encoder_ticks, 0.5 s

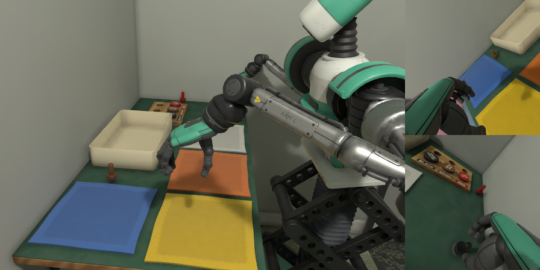R joints -26 32 68 112 60 -81 -15, 262 -619 72, -1 0 -100, 94 -35 -1, 35, tips 15 22 124, 24 73 125, 6 72 125, -10 40 66, -22 39 60. L joints 89 86 -69 134 75 -68 36, 441 252 196, 1 1 -100, -97 24 -1, 60, tips 15 -10 124, 21 -85 125, 4 -85 125, -12 -85 122, -27 -87 109. Torso joints 221. Base. Camera 409 823 557, 0 -90 -44, -100 -3 4
1758,2415,2825,3320,2727,1121,1882,35,15,22,124,24,73,125,6,72,125,-10,40,66,-22,39,60,3059,3030,1261,3569,2905,1280,2462,60,15,-10,124,21,-85,125,4,-85,125,-12,-85,122,-27,-87,109,221,0,0,2048

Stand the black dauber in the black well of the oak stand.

1759,2396,2801,3308,2714,1152,1866,33,15,23,124,24,72,125,6,71,125,-10,41,66,-21,39,60,3059,3030,1261,3569,2905,1280,2462,60,15,-9,124,21,-85,125,4,-84,125,-12,-85,122,-27,-87,109,221,0,0,2048
